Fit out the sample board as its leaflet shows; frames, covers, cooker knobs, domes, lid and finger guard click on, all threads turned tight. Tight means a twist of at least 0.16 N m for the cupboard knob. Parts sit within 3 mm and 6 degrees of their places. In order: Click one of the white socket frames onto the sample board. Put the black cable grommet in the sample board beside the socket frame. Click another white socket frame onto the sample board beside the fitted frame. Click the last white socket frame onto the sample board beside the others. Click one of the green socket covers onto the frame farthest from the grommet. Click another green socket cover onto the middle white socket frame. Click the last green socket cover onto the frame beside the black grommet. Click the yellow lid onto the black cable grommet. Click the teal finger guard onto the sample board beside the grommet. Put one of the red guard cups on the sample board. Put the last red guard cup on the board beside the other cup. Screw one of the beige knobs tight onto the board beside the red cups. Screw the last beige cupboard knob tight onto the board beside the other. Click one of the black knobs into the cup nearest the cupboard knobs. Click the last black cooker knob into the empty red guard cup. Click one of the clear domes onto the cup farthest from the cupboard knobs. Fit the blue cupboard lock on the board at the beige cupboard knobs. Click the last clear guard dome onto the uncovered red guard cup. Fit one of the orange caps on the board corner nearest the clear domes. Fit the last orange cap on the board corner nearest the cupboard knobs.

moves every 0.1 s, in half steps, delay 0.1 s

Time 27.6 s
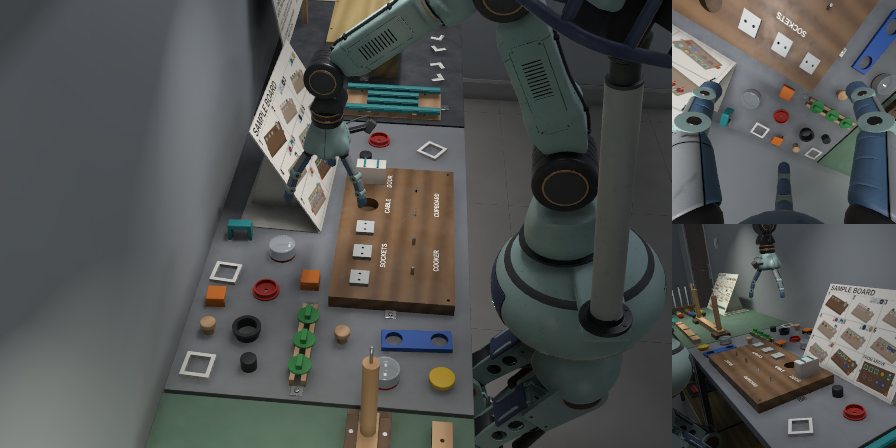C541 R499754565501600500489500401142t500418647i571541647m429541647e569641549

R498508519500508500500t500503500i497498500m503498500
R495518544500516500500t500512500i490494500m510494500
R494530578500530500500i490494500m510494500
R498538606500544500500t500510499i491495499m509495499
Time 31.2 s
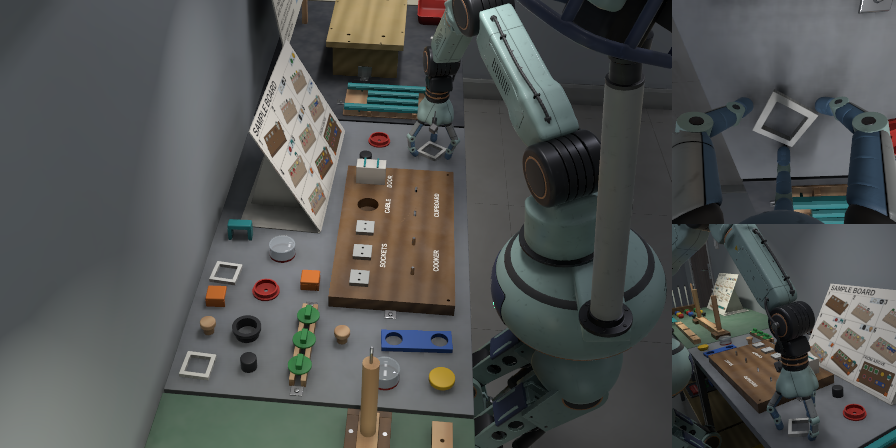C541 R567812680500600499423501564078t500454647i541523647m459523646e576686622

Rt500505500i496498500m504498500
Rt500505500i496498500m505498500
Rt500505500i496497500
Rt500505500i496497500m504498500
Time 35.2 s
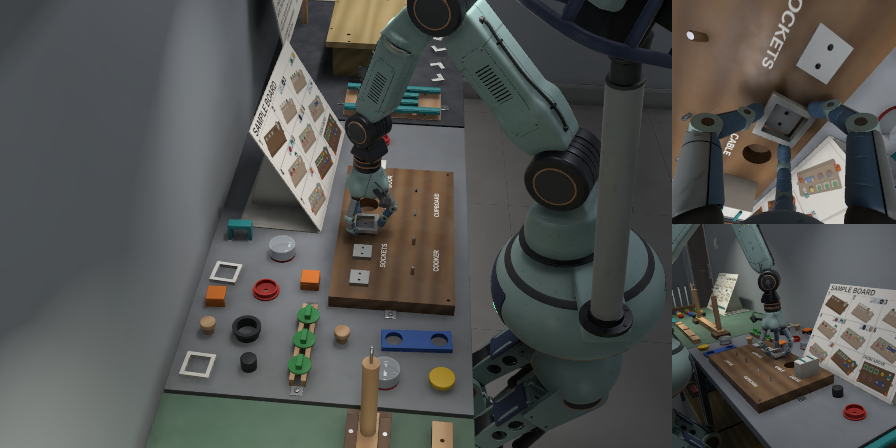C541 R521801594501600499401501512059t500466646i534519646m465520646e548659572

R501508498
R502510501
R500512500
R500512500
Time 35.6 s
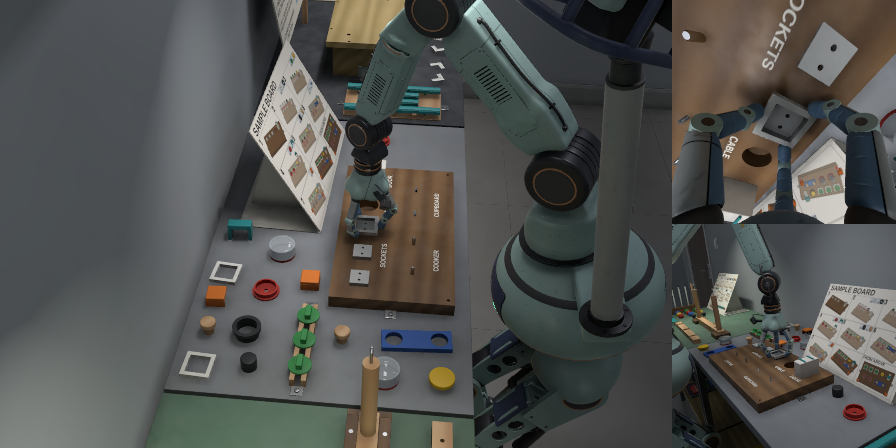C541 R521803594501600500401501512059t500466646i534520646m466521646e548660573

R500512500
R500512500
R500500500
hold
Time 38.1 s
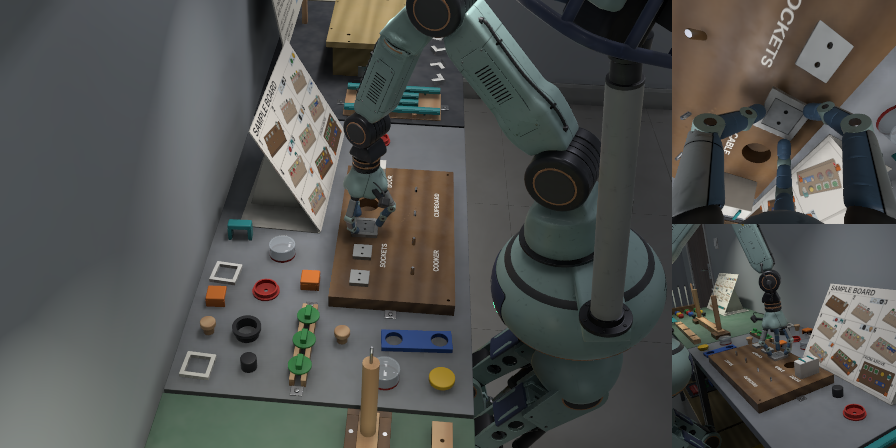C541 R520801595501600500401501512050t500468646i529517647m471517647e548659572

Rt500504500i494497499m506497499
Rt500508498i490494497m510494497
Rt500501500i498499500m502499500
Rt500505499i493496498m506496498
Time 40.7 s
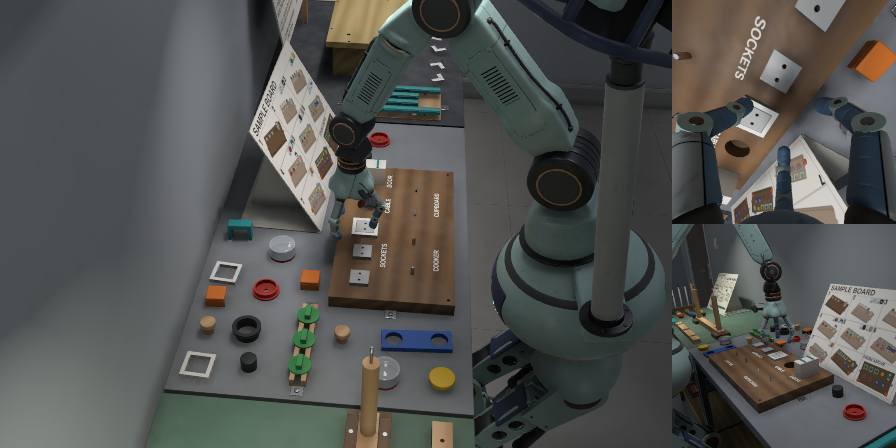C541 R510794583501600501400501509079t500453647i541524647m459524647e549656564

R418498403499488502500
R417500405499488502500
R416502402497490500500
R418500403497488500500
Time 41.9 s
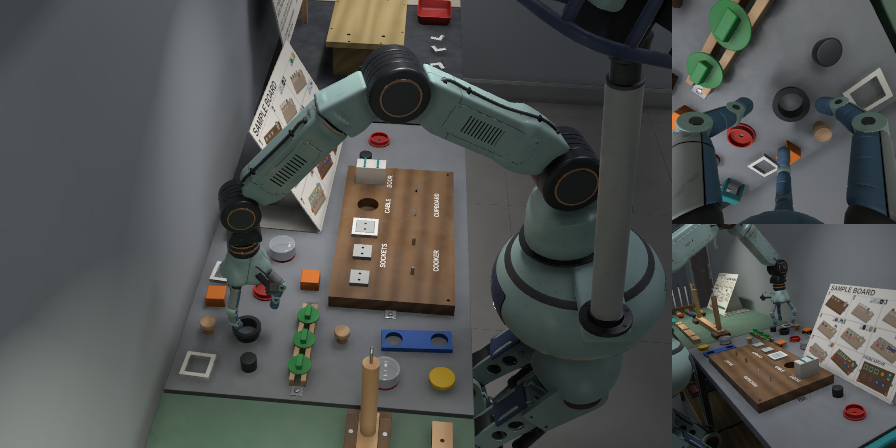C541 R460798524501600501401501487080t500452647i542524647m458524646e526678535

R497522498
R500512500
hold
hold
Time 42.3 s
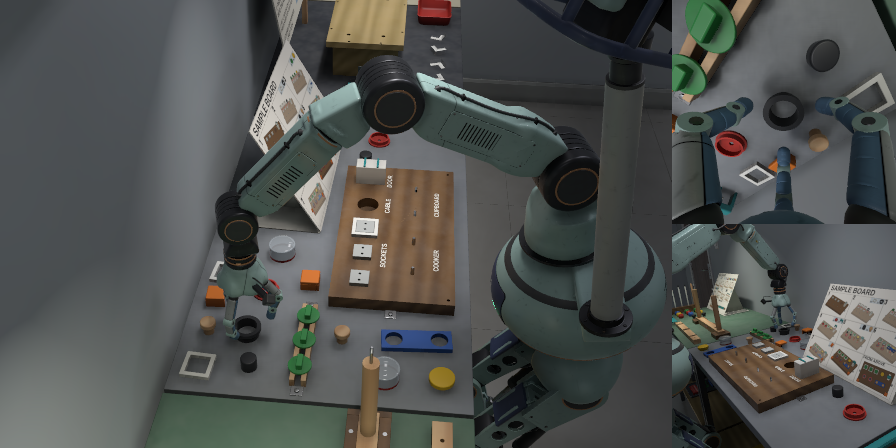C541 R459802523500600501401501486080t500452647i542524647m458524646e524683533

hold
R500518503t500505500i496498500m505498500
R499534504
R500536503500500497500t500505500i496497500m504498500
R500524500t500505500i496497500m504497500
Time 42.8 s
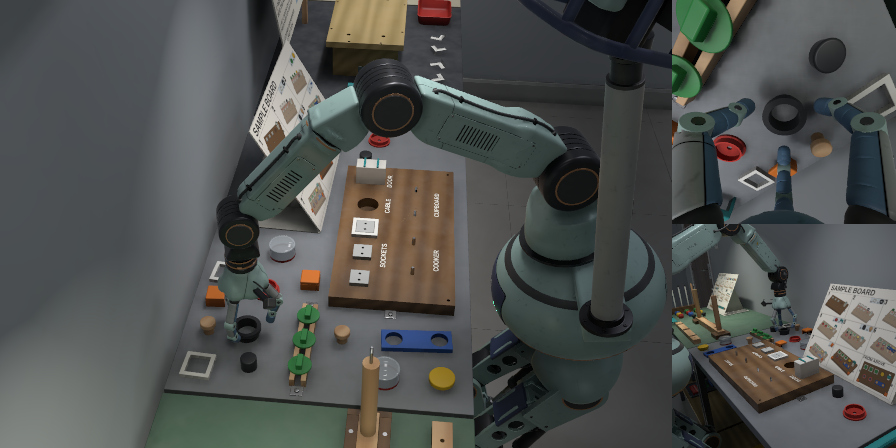C541 R459806524500600501401501486073t500456647i539523647m461523646e523685534

R500514500500500500500t500505500i495497500m504497500
Rt500505500i495498500m504498500
Rt500505500i495498500m504498500
Rt500506500i495497500m504498500
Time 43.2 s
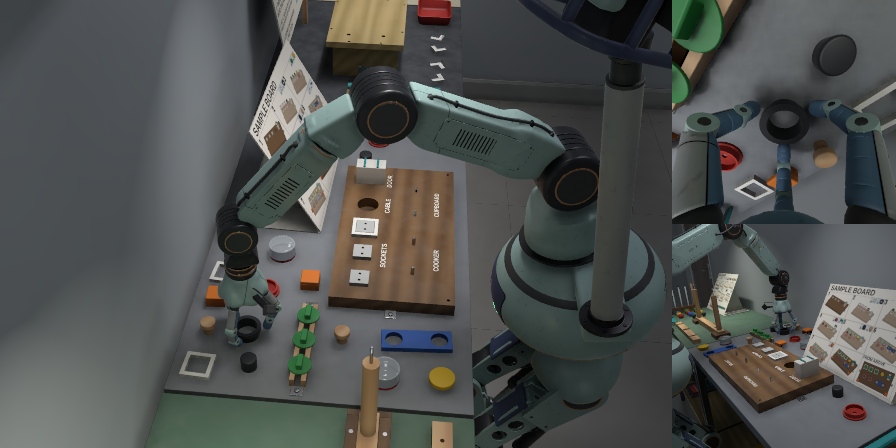C541 R459809524501600500401501486062t500462647i534520647m465520646e521688533

Rt500506500i495497500m504498500
Rt500506500i495497500m504498500
Rt500503499i496497499m503498499
Rt500507497i490494496m509494497
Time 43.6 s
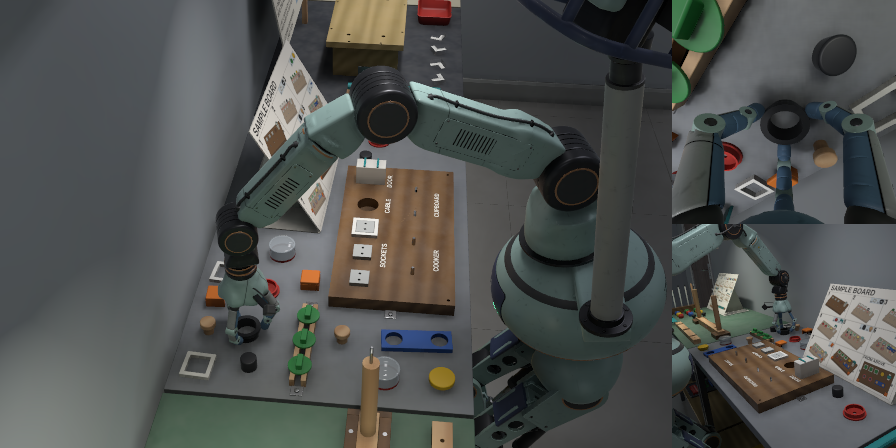C541 R459809524501600500401501486054t500467647i531518648m468519647e521688533

Rt500511496i485491494m514491495
Rm515492495
R502496501
R507480508500504500500
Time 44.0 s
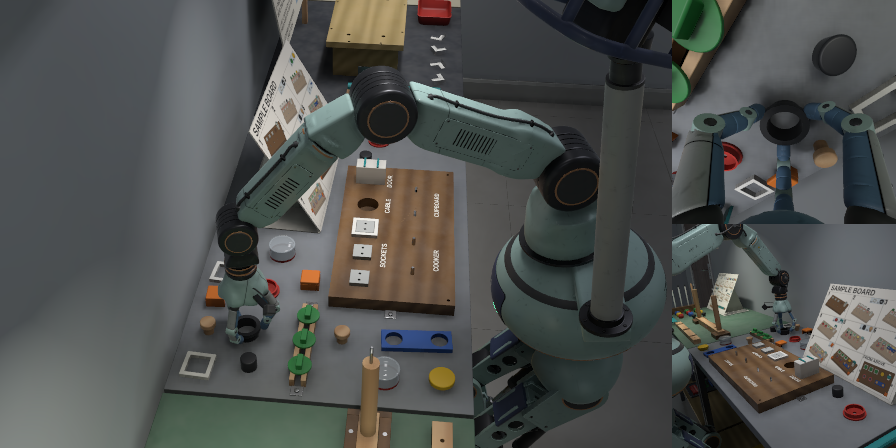C541 R459809524501600500401501486052t500467646i530517646m469518646e521688533

R514462521500508500500
R536458552500518500500
R559464585500528500500
R570472603500536500500
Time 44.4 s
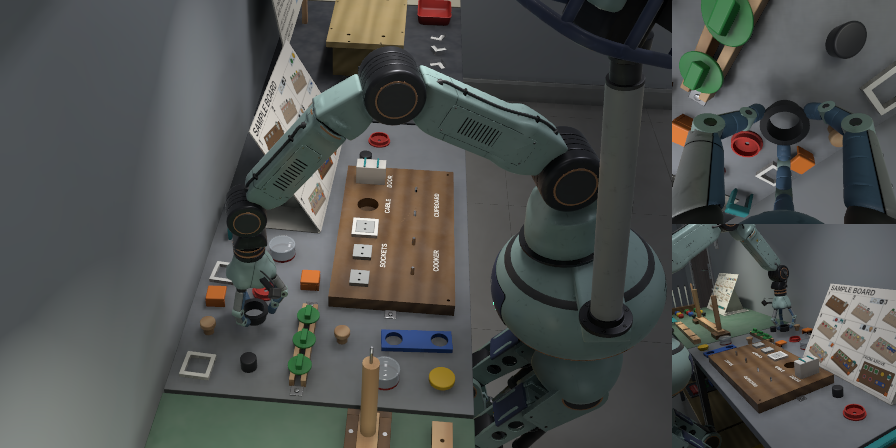C541 R463803529501600500400501493052t500467646i530517646m469518646e525680537

R574482608500540500500
R575488607501544498500i485494496
R575488607501548498500
R575488607501548498500
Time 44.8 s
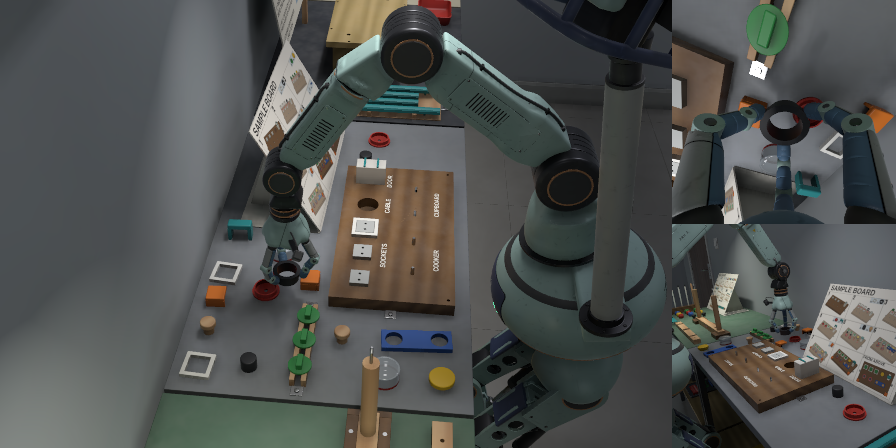C541 R481798555500600500404500527052t500468646i530517646m469518646e533668548

R575488609501550498500
R574490608501550498500
R575490609501550498500
R576488608501548498500
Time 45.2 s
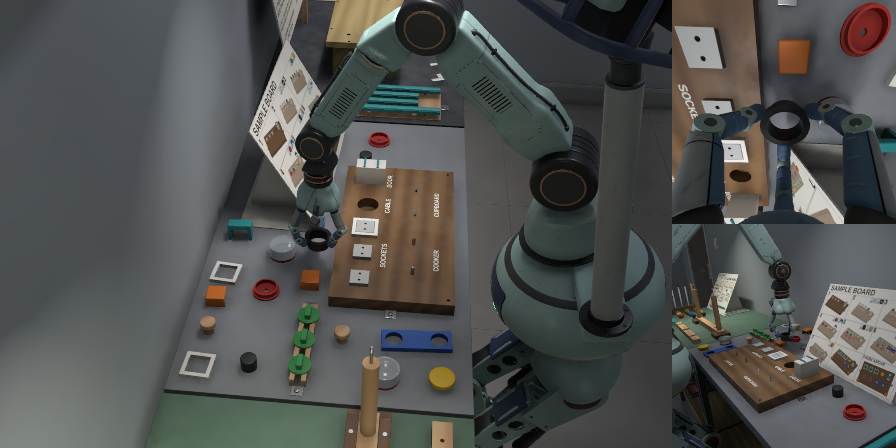C541 R497796578500600500421500561052t500468646i530518647m469518646e541661560

R575488609501546498500
R575490609501542498500
R575494607501540498500
R567504598501534498500
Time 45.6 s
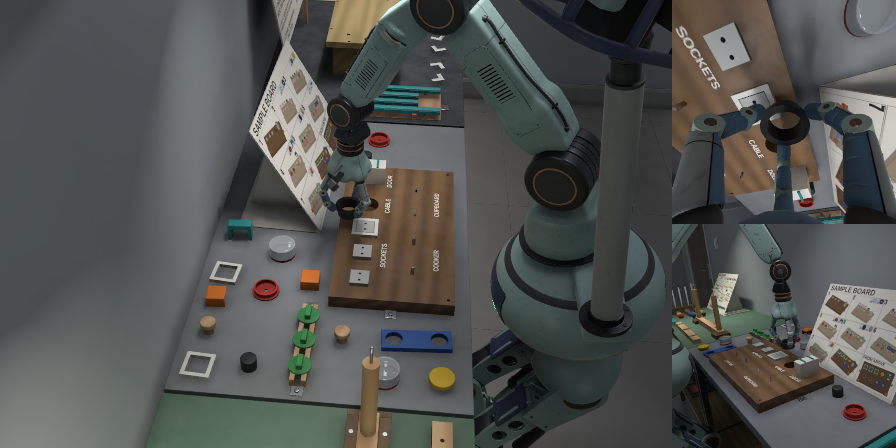C541 R513793602501600499445501584052t500468646i530518647m469518646e549658571

R556518582501526498500
R534528551501516498500
R516534522
R504524505502502501500
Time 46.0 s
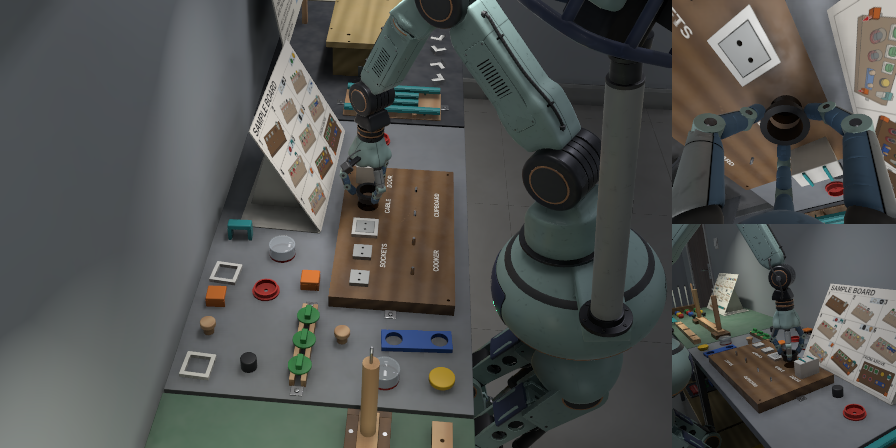C541 R524797616501600499461501592052t500468646i530518647m469518646e553660581

R500512500
R500506500
R500504500501500498500
hold
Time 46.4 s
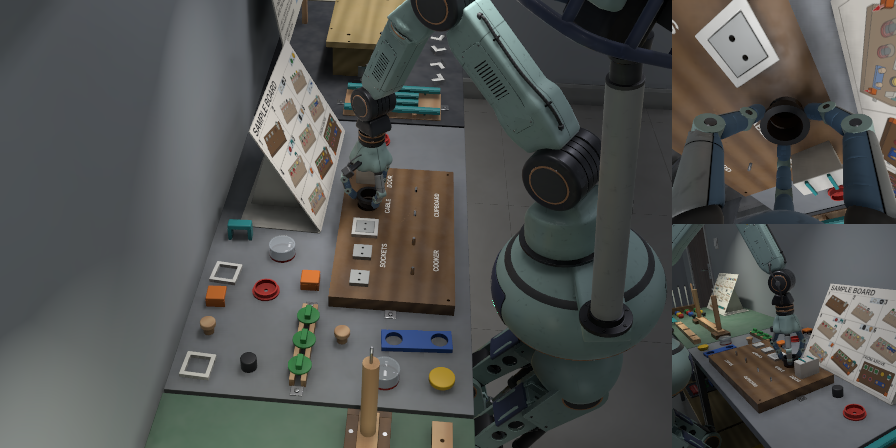C541 R524800617500600500461501592052t500468646i530518647m469518646e552662583

hold
hold
R498502499
R496506499
R496510499498500499500
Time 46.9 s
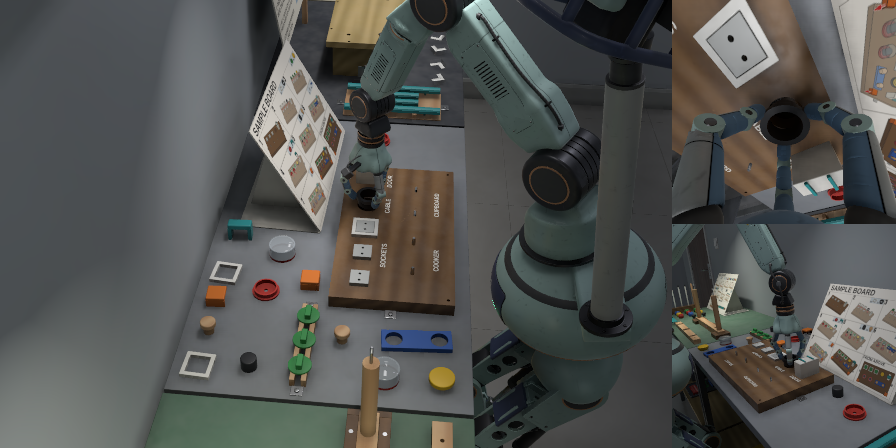C541 R524800617501600500461500592052t500468646i530518647m469518646e551663583

R498510499
R500510500
R500512500
R500512500
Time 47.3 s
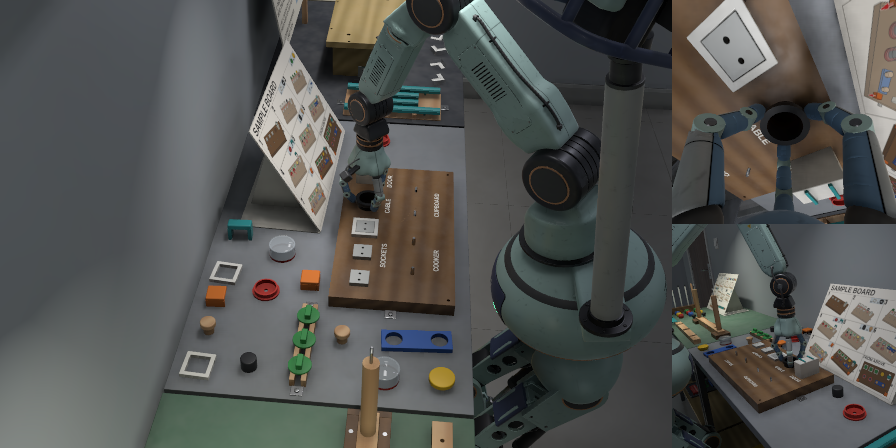C541 R523803617502600499461501592052t500468646i530518647m469518646e550664584

R500512500
R500510500
R500500500
Rm515494496
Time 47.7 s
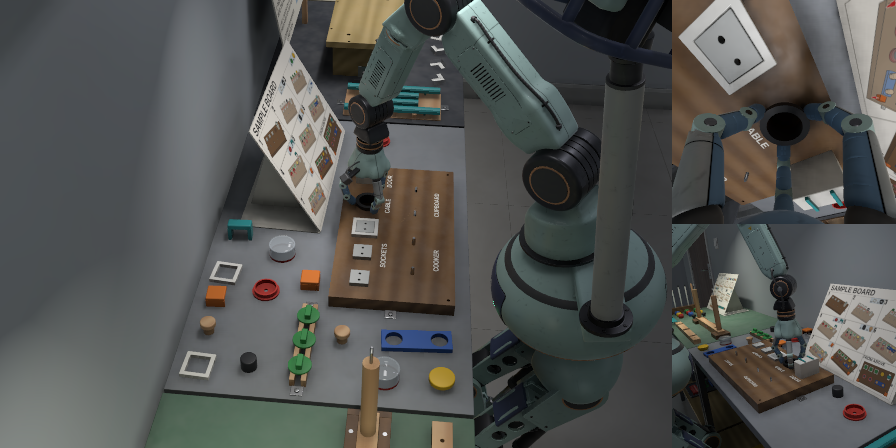C541 R523804617501600500461501592052t500468646i529517646m469518646e549665585

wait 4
R500500500t500508498i489494497m511494497
Rt500503499i496498499m504498499
Rt500499500i501501500m499501500
R498496499t500497500i503502500m497502500
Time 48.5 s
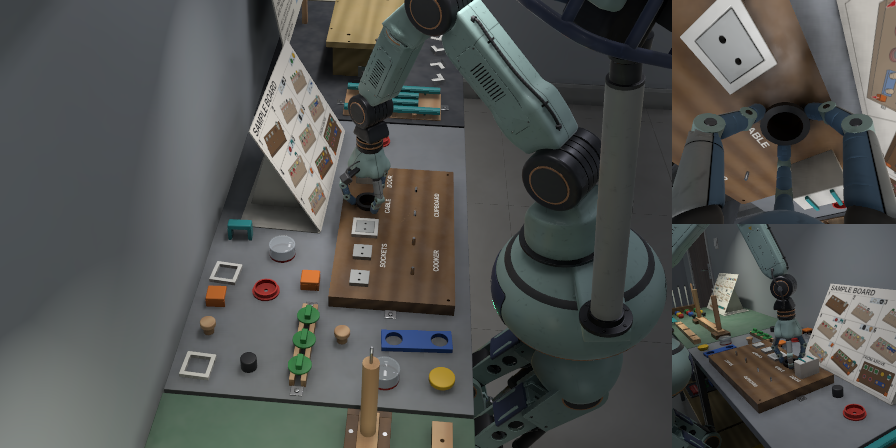C541 R523804617501600499461501592053t500468646i530518647m469518646e549665585

R492480494500498500500t500495500i504502500m496502500
R480464483500492500500t500482500i514508500m485508500
R452460454500482500500t500482500i514508500m487507500
R423468427500474500500t500487500i511506500m491505500
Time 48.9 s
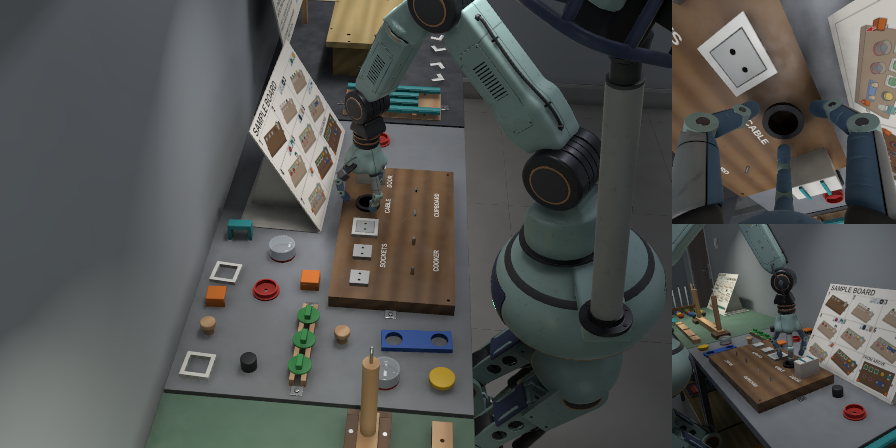C541 R520799614501600499457501590075t500456647i539523647m459523647e550663582

R405478413500466500500
R401488408499462502500
R400492410497460500500
R396492412497456500500
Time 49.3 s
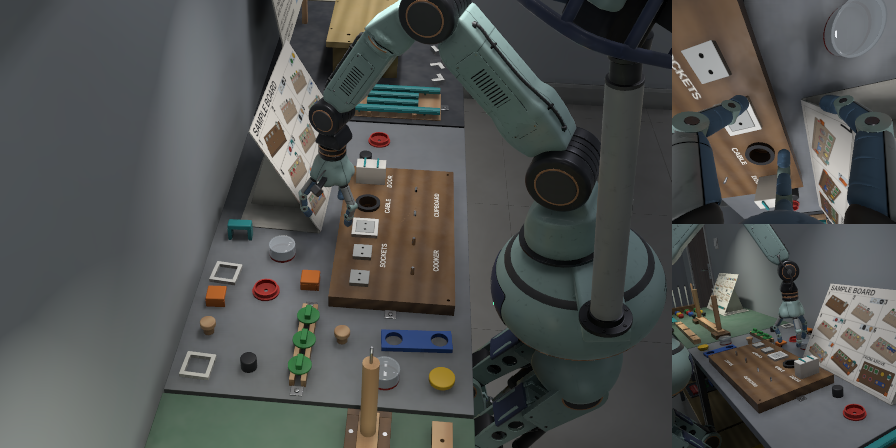C541 R502795598501600500438501579090t500447647i546527647m454526647e545662570

R393492416499456502500
R391492422499456502500
R386492432499458502500
R379494441499460502500
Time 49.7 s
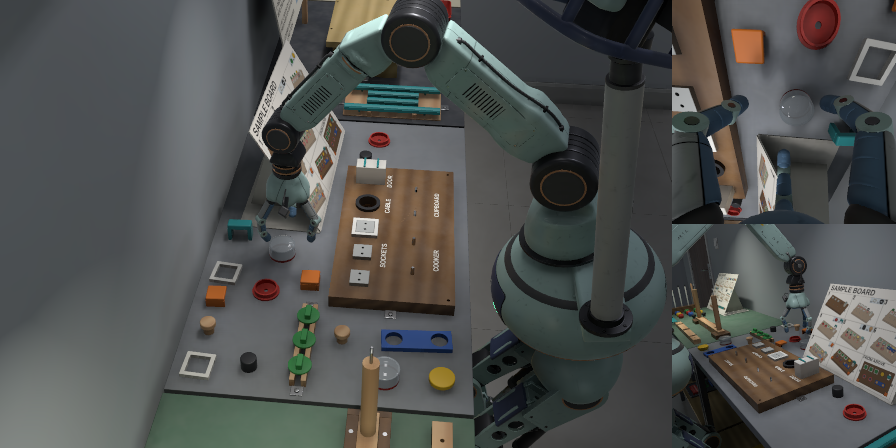C541 R476793578502600500414501551090t500447647i546527647m454526647e536668561

R374498455499462502500
R375506466499466502500
R405536476499476502500
R438562486500484503500
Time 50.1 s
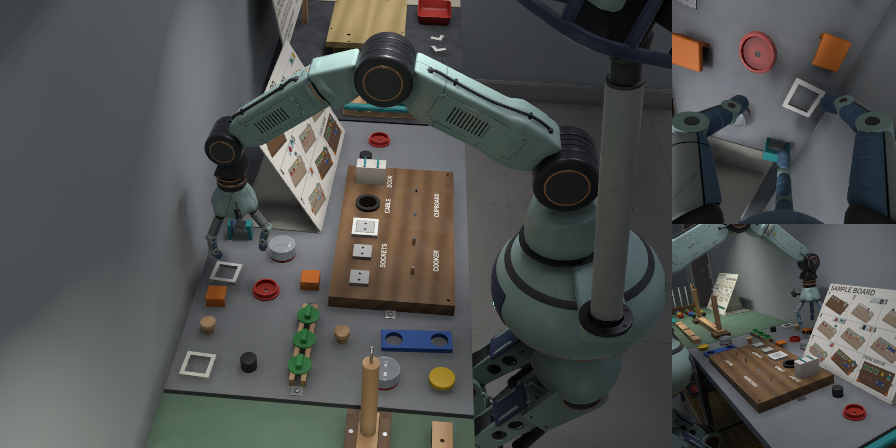C541 R450794568502600500404502526090t500447647i546527647m454526647e524684556

R471562496500492503500
R492548501
R500528503
R499512502
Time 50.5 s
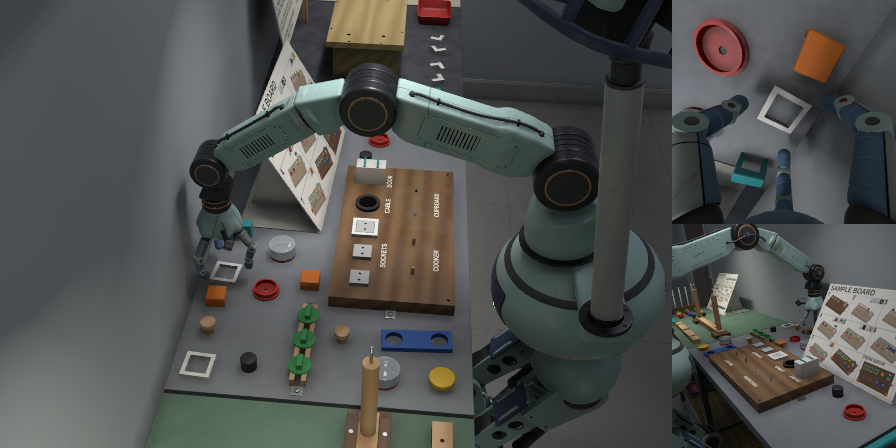C541 R444805567502600500402502521090t500447647i546527647m454526647e518699555

R500504500
hold
hold
R500518503t500505500i496498500m504498500
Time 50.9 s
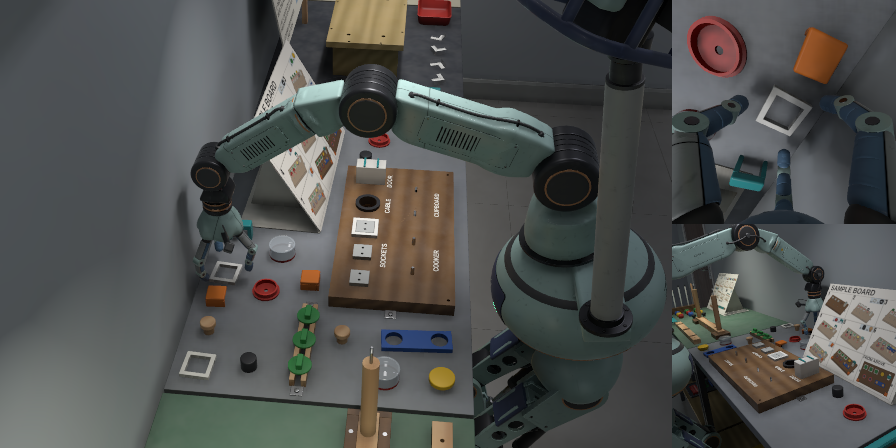C541 R444806567501600500402501521090t500447647i546527647m454526647e517699555

R500534503
R499534502t500505500i496498500m504498500
R497520500t500505500i496497500m504497500
R500510500t500505500i496497500m504497500
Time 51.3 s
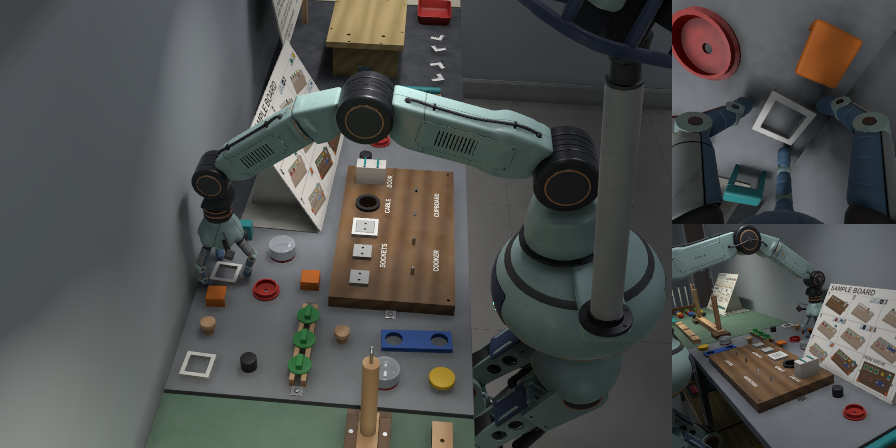C541 R444812567501600500402501521081t500452647i542525647m458524647e516703556

Rt500505500i496497500m504498500
Rt500505500i496498500m504498500
Rt500505500i496498500m504498500
Rt500505500i496498500m504498500
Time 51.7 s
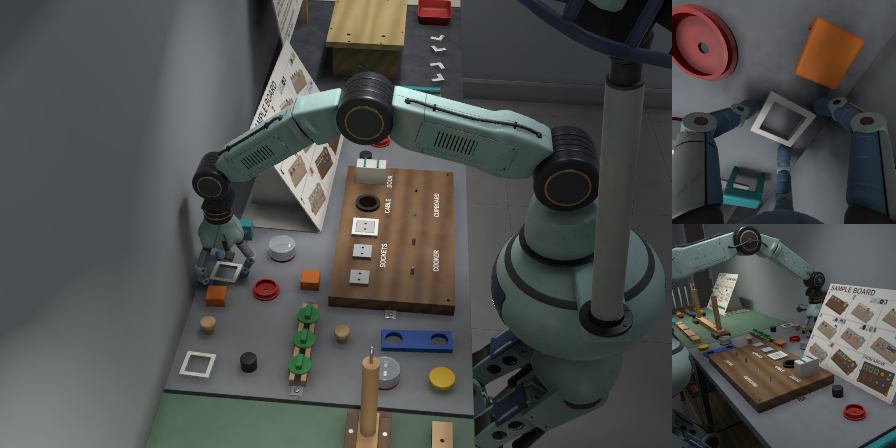C541 R444812567501600500402501521073t500458647i540523647m460523646e516703556

Rt500505500i495498500m504498500
Rt500505500i496497500m504498500
Rt500505500i496497500m504498500
Rt500505500i496497500m500500501
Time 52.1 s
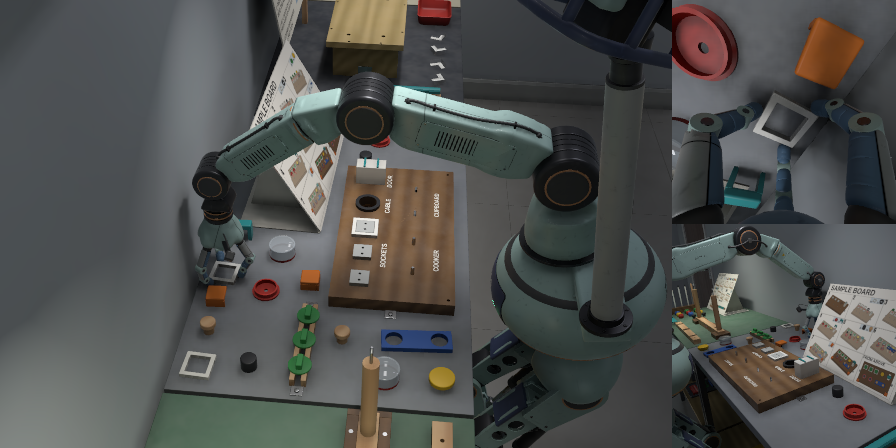C541 R444812567501600500402501521064t500465647i537521647m464521646e516703556

Rt500501500i499500500
Rt500505499i493497499m507496499
Rt500510497i487493497m514492497
R503502500t500514495i482490494m519489494
R507486500501504498500i483490495
R519468502500512500500t500511496
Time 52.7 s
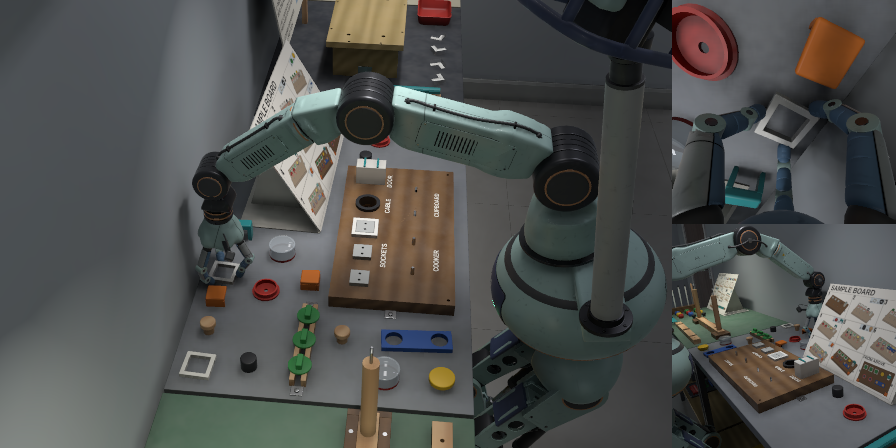C541 R444812567501600500402501521059t500468647i535520647m465520647e516703556

R552456504500528500500
R587456508498544499500i483491495
R607462511498558499500
R616470512501566498500
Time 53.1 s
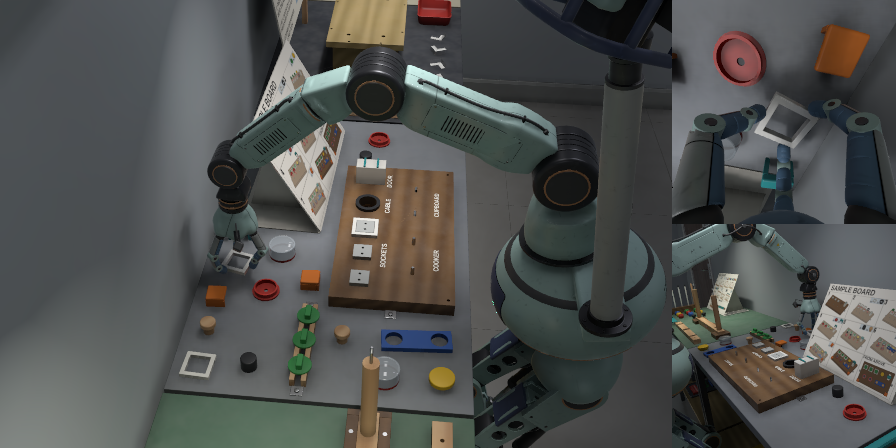C541 R455804568501600500408500540057t500469646i535519646m466519646e522688556

R622476512501572498500
R620478510500576497500
R620478513500576497500
R619478512500574497500
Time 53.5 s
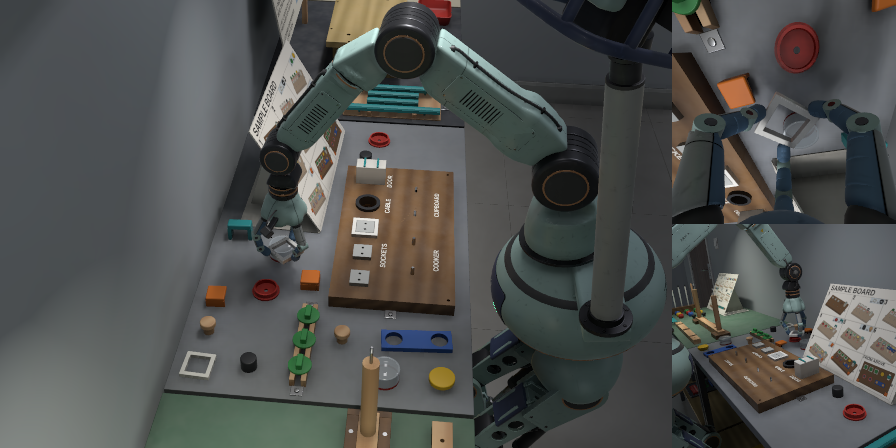C541 R480798571500600500441500581057t500469646i534519646m466519646e534669557

R622482512498572499500
R619488512500566500500
R603500510501552498500i483492495m517491495
R584512508500540497500
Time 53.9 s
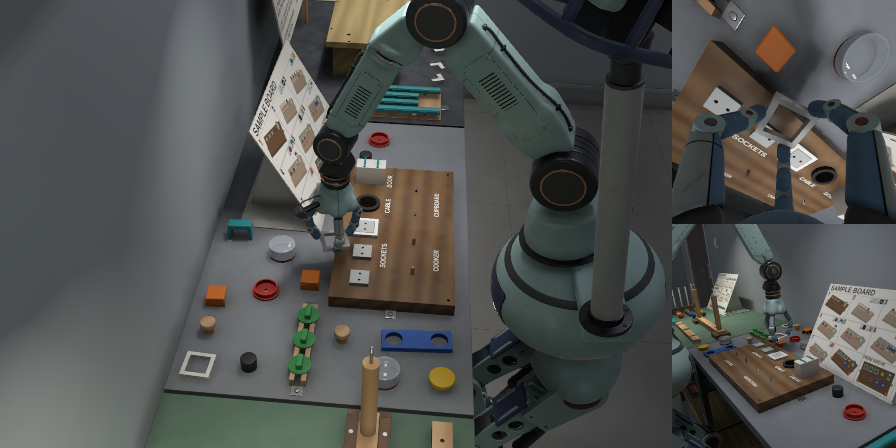C541 R503795573500600500485500599057t500469646i534519646m466519646e547656559

R549524505500524497500
R520530503500510497500
R504522501
R500512500
